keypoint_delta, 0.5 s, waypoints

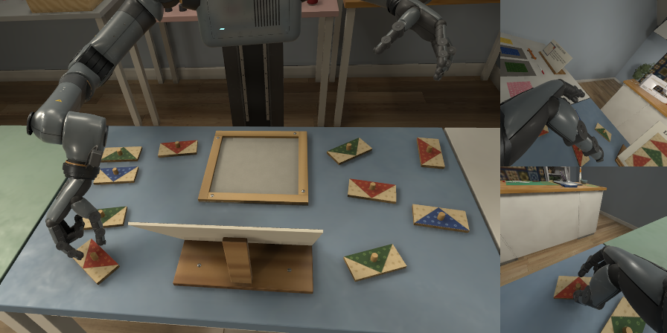R -362 577 399, 33 86 -39, -84 9 -53, 15, tips 16 24 124, 25 68 125, 6 44 75, -13 40 66. L 285 350 645, -49 46 -74, -86 -9 51, 96, tips 17 13 122, 29 -106 124, 6 -107 125, -18 -107 121. Camera 620, -5 69 72, 100 7 0

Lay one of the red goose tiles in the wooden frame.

R501513497493500496506498505t500506500i499495500m500500500r500500500 L500500500
